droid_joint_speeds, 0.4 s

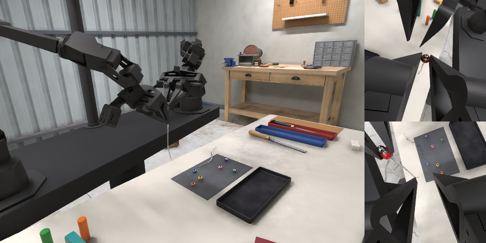R joints 32 2 106 32 48 120, 391 -164 203, 16 57 -80, 97 -26 1, 26. L joints 54 37 52 33 54 131, 370 -106 233, 0 -74 -67, -100 2 -2, 13. Camera 777 -601 389, -56 77 -31, 81 58 -4

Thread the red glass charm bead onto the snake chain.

[0.05, 0.66, -0.14, 0.30, -0.46, -0.36, 0.60, -0.05, -0.25, 0.37, 0.05, -0.12, -0.06, 0.96]
